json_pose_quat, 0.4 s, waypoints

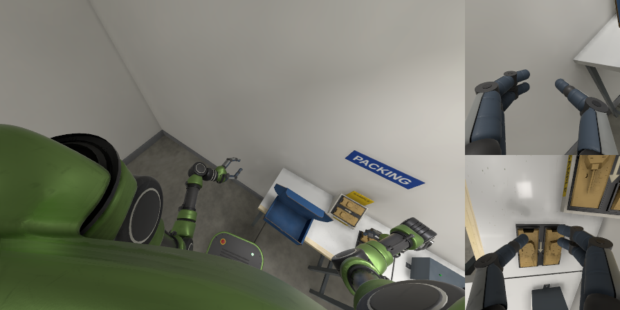R 380 -588 80, 18 3 -98, 98 -11 17, 46, tips 0 -32 145, 12 31 146, -12 31 146. L 500 139 200, 81 -57 -15, -49 -50 -71, 40, tips 0 29 146, 12 -28 146, -12 -28 146. Base. Camera 98 23 964, 50 19 -84, 35 -94 0
{"right": {"position": [0.380, -0.588, 0.080], "rotation": [0.046, 0.740, 0.667, 0.077], "gripper": 0.046, "thumb": [0.000, -0.032, 0.145], "index": [0.012, 0.031, 0.146], "middle": [-0.012, 0.031, 0.146]}, "left": {"position": [0.500, 0.139, 0.200], "rotation": [0.059, -0.576, 0.494, -0.648], "gripper": 0.040, "thumb": [0.000, 0.029, 0.146], "index": [0.012, -0.028, 0.146], "middle": [-0.012, -0.028, 0.146]}, "base": [0.000, 0.000, 0.000]}

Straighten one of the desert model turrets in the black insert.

{"right": {"position": [0.376, -0.607, 0.081], "rotation": [0.103, 0.923, 0.357, 0.100]}, "left": {"rotation": [0.059, -0.576, 0.494, -0.649]}}
